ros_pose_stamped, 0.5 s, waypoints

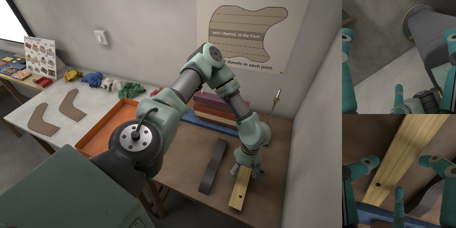R -104 -549 47, 0 0 -100, 99 15 0, 71, tips 0 -44 146, 38 22 146, -37 22 146. L 340 176 532, 0 0 -100, 0 -100 0, 142, tips 0 82 147, 71 -41 147, -71 -41 147. Base. Camera -165 -105 787, 49 -52 -70, -80 -59 -11
right_pose: {position: {x: -0.1039, y: -0.5486, z: 0.0466}, orientation: {x: -0.651, y: -0.759, z: -0.001, w: 0.000}}
right_gripper: {position: 0.0713}
right_thumb: {thumb_x: 0.0000, thumb_y: -0.0436, thumb_z: 0.1463}
right_index: {index_x: 0.0379, index_y: 0.0220, index_z: 0.1463}
right_middle: {middle_x: -0.0375, middle_y: 0.0219, middle_z: 0.1463}
left_pose: {position: {x: 0.3402, y: 0.1762, z: 0.5322}, orientation: {x: -1.000, y: 0.000, z: 0.001, w: 0.000}}
left_gripper: {position: 0.1421}
left_thumb: {thumb_x: 0.0000, thumb_y: 0.0820, thumb_z: 0.1466}
left_index: {index_x: 0.0711, index_y: -0.0410, index_z: 0.1465}
left_middle: {middle_x: -0.0711, middle_y: -0.0410, middle_z: 0.1465}
base: {forward: 0.0000, left: 0.0000, turn_left: 0.000}

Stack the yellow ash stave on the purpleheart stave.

right_pose: {position: {x: -0.1039, y: -0.5486, z: 0.0286}, orientation: {x: -0.648, y: -0.761, z: -0.002, w: -0.001}}
right_gripper: {position: 0.0523}
right_thumb: {thumb_x: 0.0000, thumb_y: -0.0356, thumb_z: 0.1463}
right_index: {index_x: 0.0314, index_y: 0.0180, index_z: 0.1463}
right_middle: {middle_x: -0.0310, middle_y: 0.0179, middle_z: 0.1463}
left_pose: {position: {x: 0.3396, y: 0.1761, z: 0.5325}, orientation: {x: -1.000, y: 0.000, z: 0.001, w: 0.000}}
base: {forward: -0.0001, left: 0.0000, turn_left: 0.001}
